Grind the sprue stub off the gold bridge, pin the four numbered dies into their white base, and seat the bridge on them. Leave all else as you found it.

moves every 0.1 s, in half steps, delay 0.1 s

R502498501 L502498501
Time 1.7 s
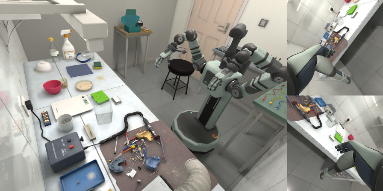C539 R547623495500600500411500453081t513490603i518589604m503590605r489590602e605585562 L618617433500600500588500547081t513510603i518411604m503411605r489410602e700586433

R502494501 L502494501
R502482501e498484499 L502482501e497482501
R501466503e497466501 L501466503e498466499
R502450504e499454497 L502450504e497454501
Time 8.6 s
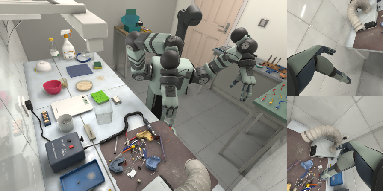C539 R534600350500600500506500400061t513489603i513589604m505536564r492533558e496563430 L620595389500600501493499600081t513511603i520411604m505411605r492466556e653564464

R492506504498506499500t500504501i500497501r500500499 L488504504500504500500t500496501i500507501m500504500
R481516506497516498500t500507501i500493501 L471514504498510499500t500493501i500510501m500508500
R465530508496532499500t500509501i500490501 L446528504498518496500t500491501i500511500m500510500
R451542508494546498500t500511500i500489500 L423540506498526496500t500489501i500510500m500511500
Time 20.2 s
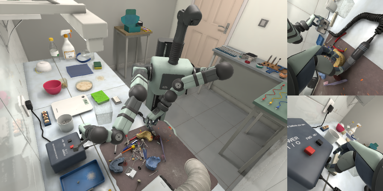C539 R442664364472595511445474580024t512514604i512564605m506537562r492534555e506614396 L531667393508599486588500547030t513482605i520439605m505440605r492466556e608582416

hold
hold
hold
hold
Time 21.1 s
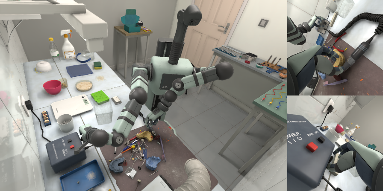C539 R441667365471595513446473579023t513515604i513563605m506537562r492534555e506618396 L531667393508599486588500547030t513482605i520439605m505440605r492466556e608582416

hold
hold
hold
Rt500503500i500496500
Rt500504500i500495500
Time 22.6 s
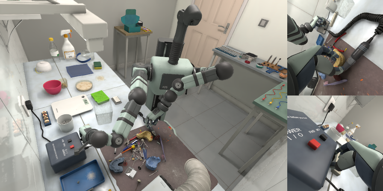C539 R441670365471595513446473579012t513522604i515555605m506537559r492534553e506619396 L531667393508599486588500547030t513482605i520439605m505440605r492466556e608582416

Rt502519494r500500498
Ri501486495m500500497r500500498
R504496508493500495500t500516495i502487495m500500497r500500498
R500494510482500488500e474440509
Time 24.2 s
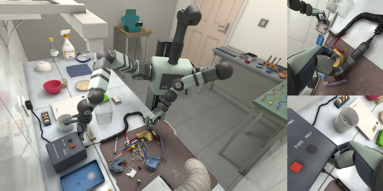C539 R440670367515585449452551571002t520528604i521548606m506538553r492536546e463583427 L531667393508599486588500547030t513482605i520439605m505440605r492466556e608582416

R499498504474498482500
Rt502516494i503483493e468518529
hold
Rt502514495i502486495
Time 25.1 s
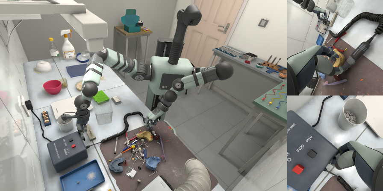C539 R440670366523575438457565562003t514528604i515549605m506538553r492536546e451587439 L531667393508599486588500547030t513482605i520439605m505440605r492466556e608582416

Rt501499500i501501500
Rt501498500
Rt501495500i501503500
Rt500490500i500509499m500499504r500499503
Rt499485500i499514499m500498506r500498505
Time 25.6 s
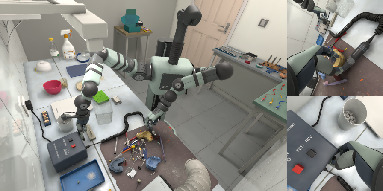C539 R440670366523575438457565562006t515526604i516552605m506538553r492536547e451587439 L531667393508599486588500547030t513482605i520439605m505440605r492466556e608582416

Rt498484500i497516499m500498506r500498506
Rt498487500i497509500m500500505r500498505
Rt499493500i498501500m500500504r500499504
Rt500502501i499497501
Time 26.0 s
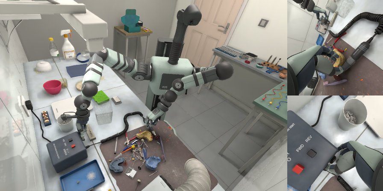C539 R440670366523575438457565562030t513509604i513567605m506536560r492534553e451587439 L531667393508599486588500547030t513482605i520439605m505440605r492466556e608582416

R502496504t500506501
R501492506503500502500r500500501
R502486508514500512500t500504500i500499500
R503480507525500520500
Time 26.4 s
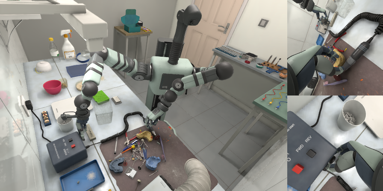C539 R440669367523575438457565563025t513513605i513564606m506536562r492533555e451586439 L531667393508599486588500547030t513482605i520439605m505440605r492466556e608582416

R506482502531500522500
R508486498533500523500
R507488497533500523500
R508488496533500523500
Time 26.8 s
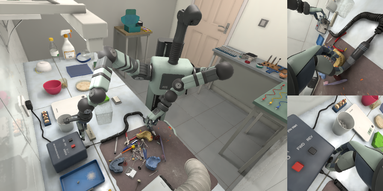C539 R440666368509590458448540575022t513515605i513564605m506536562r492533555e464582426 L531667393508599486588500547030t513482605i520439605m505440605r492466556e608582416

R508488496533502523500
R511490495532500524500
R512492494530500523500e599550430
R510494492531500522500e599568434
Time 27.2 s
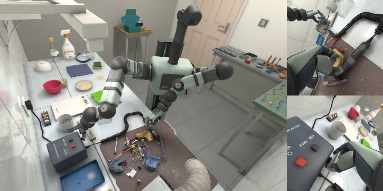C539 R441665367494598480443513582022t513515605i513564605m506536562r492533555e482586411 L531667393508599486588500547030t513482605i520439605m505440605r492466556e608582416

R508494491531500522500e594590438
R508498491531500522500e582608447
R510502492531500522500
R512502494527500521500
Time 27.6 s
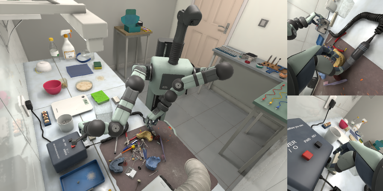C539 R441664365478598503444485581022t513515605i513564605m506536562r492533555e501603399 L531667393508599486588500547030t513482605i520439605m505440605r492466556e608582416

R509500497515500513500
R503498502507500505500
hold
hold
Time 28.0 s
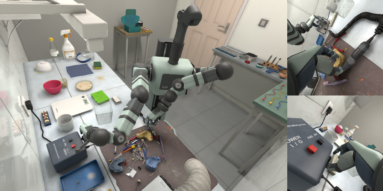C539 R442664364471595513445472579022t513515605i513564605m506536562r492533555e508616396 L531667393508599486588500547030t513482605i520439605m505440605r492466556e608582416

R499508509498498499500
R496518512501496498500
R495522514501494498500
R498520513501496498500
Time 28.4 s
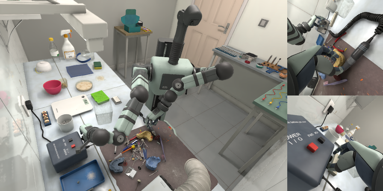C539 R442667366472595513444472578022t513515605i513564605m506536562r492533555e508615396 L531667393508599486588500547030t513482605i520439605m505440605r492466556e608582416

R500510510501498498500
hold
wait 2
Rt500503500i500496500
Rt500505500i500495500
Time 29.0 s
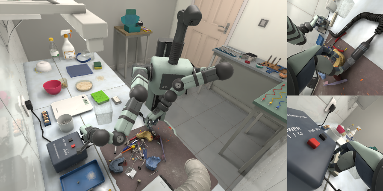C539 R441669367472595514442472577022t513515605i513564605m506536562r492533555e507615396 L531667393508599486588500547030t513482605i520439605m505440605r492466556e608582416

Ri500495500
Rt500505500i500495500
Rt500505500i500495500
Rt500500499i500495500
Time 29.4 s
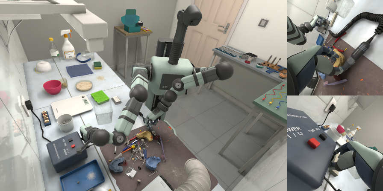C539 R441669367472595514442472577014t513520605i513557606m506536562r492533555e507615396 L531667393508599486588500547030t513482605i520439605m505440605r492466556e608582416

Rt500499500i500494500
Rt500505499i500496499
Rt501511498i502491497m500500499r500501498
Rt501516496i502487495m500500497r500500497
Ri502487495
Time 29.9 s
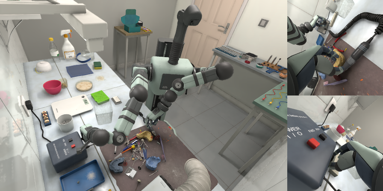C539 R441669367472595514442472577012t512521604i513554605m506536562r492534555e507615396 L531667393508599486588500547030t513482605i520439605m505440605r492466556e608582416

Rt502515496i502486495m500500497r500500498
R501498503i502487496m500500497r500500498
Rr500500498
Rm500500497r500500498
hold
Rm500500497r500500498
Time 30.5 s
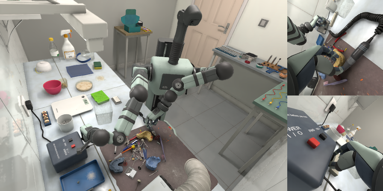C539 R442669367472595514442472577010t512522604i513554605m506536556r492534550e507615396 L531667393508599486588500547030t513482605i520439605m505440605r492466556e608582416

hold
hold
R498498506487500491500m500501499r500501499
R494496508474500482500
R494494508468500476500e433396534
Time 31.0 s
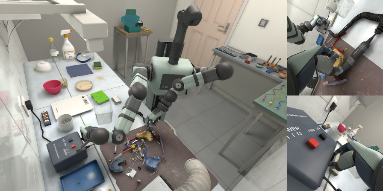C539 R441670367476597508441479578010t512523604i513554605m506537553r492534548e505612397 L531667392508599486588500547030t513482605i520439605m505440605r492466556e608582416

R494496508468500476500
R495496507468500476500r500501499
R495496507467500477500
R495496507467500477500
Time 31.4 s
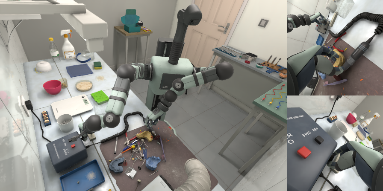C539 R441670367493599487440507579011t511522604i513553605m506537553r492535548e490592405 L531667393508599486588500547030t513482605i520439605m505440605r492466556e608582416

R495496507467500475500
R495496507467500475500
R495496507467500475500
R497498505467500477500
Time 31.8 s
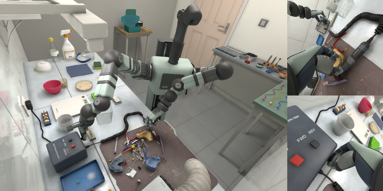C539 R441670368510593464443535575010t511523604i513553605m506537553r492536547e473583418 L531667393508599486588500547030t513482605i520439605m505440605r492466556e608582416

R497498505467500477500t505514496
R497498505468500476500
R497498505468500476500
R498496503479500485500
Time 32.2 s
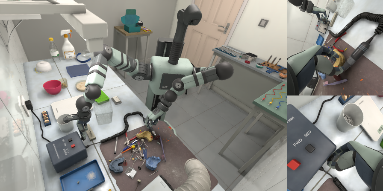C539 R441670368525580445451559564010t511523604i513554605m506537553r492536547e458583433 L531667393508599486588500547030t513482605i520439605m505440605r492466556e608582416

hold
hold
hold
Rt504510498i502490497
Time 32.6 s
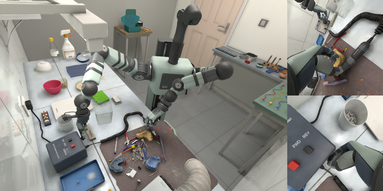C539 R441670368528575440454565560009t512524604i513554605m506537553r492536547e452585439 L531667393508599486588500547030t513482605i520439605m505440605r492466556e608582416

Rt501503499i500496499
Rt500499500i500499500
Rt500499500i500501500
Rt500499500
R502498501t500498500
Rt500496500i500501500
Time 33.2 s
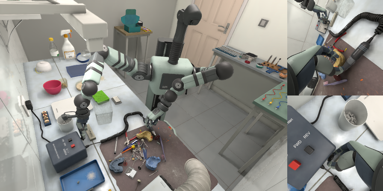C539 R441670368528575440454565560012t511523604i512557606m506537553r492536547e452584439 L531667393508599486588500547030t513482605i520439605m505440605r492466556e608582416

Rt501493500i501506499m500499503r500499502
Ri501507499m500500505r500499504
Rm499500506r500498505
Ri500502500m499500505r500499505
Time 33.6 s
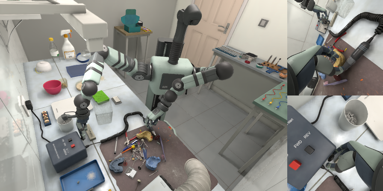C539 R441670368528575440454565560021t512516604i513563605m506537556r492535550e452585439 L531667393508599486588500547030t513482605i520439605m505440605r492466556e608582416

Rm500500504r500499504
Rm500500503r500500503
Rm500500502
hold
